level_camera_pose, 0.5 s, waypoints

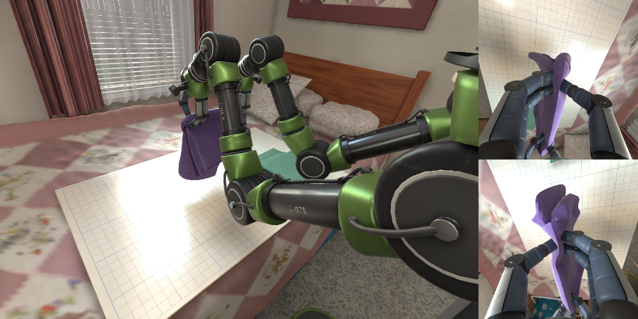R 10 283 775, -13 98 13, 62 18 -76, 0, tips 0 -7 141, 12 9 144, -12 9 145. L -118 282 654, -12 98 13, -75 -17 64, 0, tips 0 6 141, 12 -9 145, -12 -9 144. Base. Camera 614, 5 53 85, 100 -9 0
R502571444487598513562518424000t500500500i500500500m500500500 L470571414488598513425483564000t500500500i500500500m500500500 B500500500

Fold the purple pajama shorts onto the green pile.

R503571444488599512562517423000t500522486i500481491m500480490 L470570413488599512425483564000t500479487i500520490m500520490 B500501499
